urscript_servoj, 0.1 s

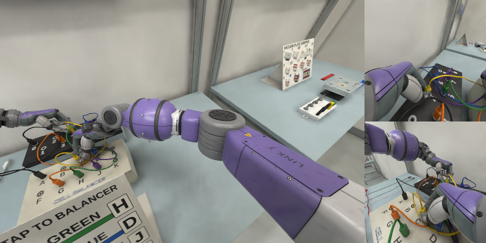R joints 91 -15 -89 61 -80 39 -165, 354 347 122, -55 33 -76, 50 86 1, 0, tips 17 38 124, 16 59 125, 7 45 63, -10 43 56. L joints 85 59 -73 24 143 -84 -48, 491 477 114, -16 -63 -76, -97 26 -1, 0, tips 18 -36 124, 16 -58 124, 7 -45 62, -11 -44 56. Torso joints 472. Base. Head 0 46. Camera 145 -2 512, 70 0 -72, 0 -100 0
servoj([1.5849, -0.2593, -1.5580, 1.0664, -1.3924, 0.6853, -2.8768]) # right
rq_move(255) # right
set_thumb([0.017, 0.038, 0.124]) # right
set_index([0.016, 0.059, 0.125]) # right
set_middle([0.007, 0.045, 0.063]) # right
set_ring([-0.010, 0.043, 0.056]) # right
servoj([1.4888, 1.0326, -1.2709, 0.4178, 2.4949, -1.4596, -0.8442]) # left
rq_move(255) # left
set_thumb([0.018, -0.036, 0.124]) # left
set_index([0.016, -0.058, 0.124]) # left
set_middle([0.007, -0.045, 0.062]) # left
set_ring([-0.011, -0.044, 0.056]) # left
set_torso([0.472])
set_base([0.000, 0.000, 0.0000])
set_head([0.0006, 0.7993])

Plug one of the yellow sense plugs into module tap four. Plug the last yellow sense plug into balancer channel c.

servoj([1.5919, -0.2683, -1.5593, 1.0560, -1.3925, 0.6982, -2.8744]) # right
set_thumb([0.019, 0.066, 0.111]) # right
set_index([0.021, 0.032, 0.113]) # right
set_middle([0.006, 0.045, 0.063]) # right
set_ring([-0.010, 0.043, 0.055]) # right
servoj([1.5021, 1.0202, -1.2752, 0.3949, 2.4764, -1.4722, -0.8443]) # left
set_thumb([0.018, -0.060, 0.114]) # left
set_index([0.020, -0.036, 0.114]) # left
set_torso([0.471])
set_base([0.000, 0.000, -0.0003])
